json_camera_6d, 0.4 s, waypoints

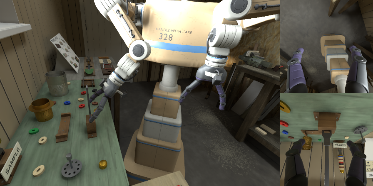R -198 64 562, -67 73 14, 34 46 -82, 120, tips 0 -69 147, 0 67 147. L 231 38 519, -7 87 48, -97 -17 16, 126, tips 0 75 146, 0 -74 147. Base. Camera 454, 8 -87 -48
{"right": {"position": [-0.198, 0.064, 0.562], "rotation": [0.666, 0.501, 0.553, 0.338, 0.458, -0.822], "gripper": 0.120, "thumb": [0.000, -0.069, 0.147], "index": [0.000, 0.067, 0.147]}, "left": {"position": [0.231, 0.038, 0.519], "rotation": [-0.226, 0.455, -0.862, -0.971, -0.173, 0.163], "gripper": 0.126, "thumb": [0.000, 0.075, 0.146], "index": [0.000, -0.074, 0.147]}, "base": [0.000, 0.000, 0.000]}

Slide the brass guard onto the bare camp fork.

{"right": {"position": [-0.176, 0.042, 0.565], "rotation": [0.705, 0.392, 0.590, 0.413, 0.449, -0.792], "gripper": 0.091, "thumb": [0.000, -0.056, 0.146], "index": [0.000, 0.050, 0.147]}, "left": {"position": [0.231, 0.038, 0.519], "rotation": [-0.226, 0.454, -0.862, -0.971, -0.173, 0.163], "gripper": 0.126, "thumb": [0.000, 0.075, 0.146], "index": [0.000, -0.074, 0.147]}, "base": [0.000, 0.000, 0.000]}
